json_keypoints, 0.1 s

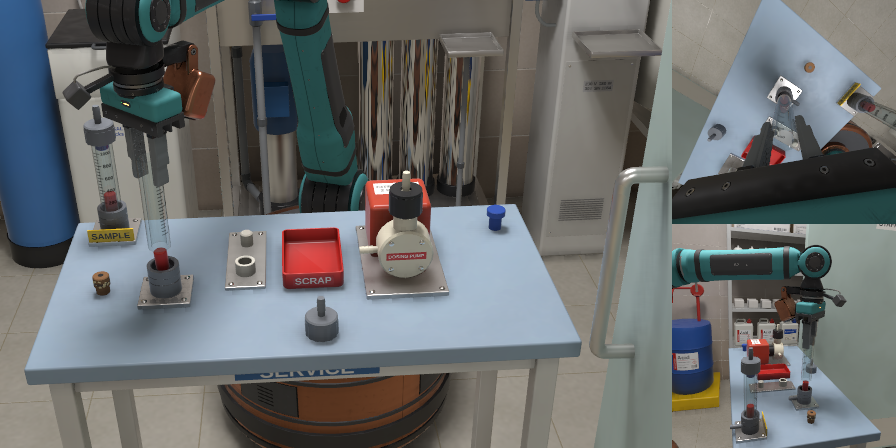R 682 -409 1061, 0 0 -100, -80 -60 0, 31. Camera 1802 -422 1610, -84 20 -50, 24 97 -2
{"arm": {"points": [682.1, -408.8, 1180.8, 703.1, -393.7, 1060.9, 661.8, -424.3, 1060.8]}}

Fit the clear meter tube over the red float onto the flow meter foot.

{"arm": {"points": [681.2, -409.0, 1174.6, 698.7, -396.4, 1054.6, 664.3, -421.9, 1054.6]}}
